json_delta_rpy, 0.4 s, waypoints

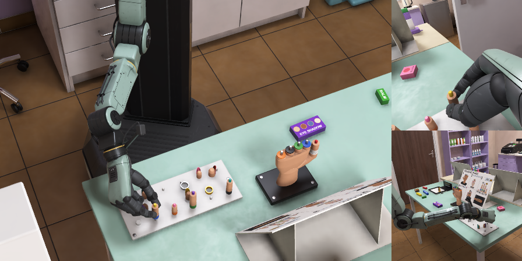R 699 149 66, 13 70 -71, 98 -18 0, 2, tips 19 40 148, 22 71 150, 8 53 79, -13 49 71. Base. Camera 1562 367 1562, -60 -8 -79, -14 99 1

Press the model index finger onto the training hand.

{"arm": {"position": {"x": 0.1, "y": 0.0, "z": 21.2}, "rotation": {"roll": 0.0, "pitch": 0.0, "yaw": 0.1}, "grip": 0.00, "thumb": {"thumb_x": 2.0, "thumb_y": 12.5, "thumb_z": -3.8}, "index": {"index_x": 1.5, "index_y": -11.8, "index_z": -3.7}, "middle": {"middle_x": 0.0, "middle_y": 1.0, "middle_z": -3.5}, "ring": {"ring_x": 0.0, "ring_y": 1.1, "ring_z": -3.4}}}
